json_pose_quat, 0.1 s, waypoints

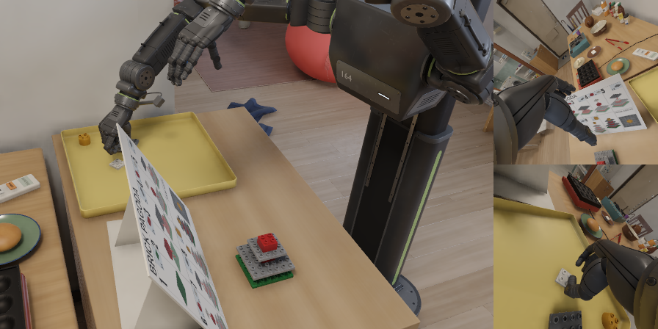R 583 -386 51, -1 1 -100, 94 33 0, 11, tips 14 23 91, 14 57 92, 6 36 62, -8 34 55, -17 32 50. L 566 -63 412, 0 0 -100, -100 0 0, 81, tips 13 10 103, 18 -89 104, 3 -90 105, -11 -90 102, -24 -88 86. Base. Camera 1047 653 828, -53 -61 -58, -79 61 8
{"right": {"position": [0.583, -0.386, 0.051], "rotation": [0.005, -0.579, -0.815, -0.001], "gripper": 0.011, "thumb": [0.014, 0.023, 0.091], "index": [0.014, 0.057, 0.092], "middle": [0.006, 0.036, 0.062], "ring": [-0.008, 0.034, 0.055], "little": [-0.017, 0.032, 0.050]}, "left": {"position": [0.566, -0.063, 0.412], "rotation": [0.000, 0.707, -0.707, -0.001], "gripper": 0.081, "thumb": [0.013, 0.010, 0.103], "index": [0.018, -0.089, 0.104], "middle": [0.003, -0.090, 0.105], "ring": [-0.011, -0.090, 0.102], "little": [-0.024, -0.088, 0.086]}, "base": [0.000, 0.000, 0.000]}

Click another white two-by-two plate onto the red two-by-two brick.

{"right": {"position": [0.590, -0.393, 0.037], "rotation": [0.002, -0.569, -0.823, 0.001], "gripper": 0.012, "index": [0.014, 0.056, 0.092], "middle": [0.006, 0.036, 0.061], "little": [-0.018, 0.032, 0.049]}, "left": {"position": [0.565, -0.063, 0.413]}}
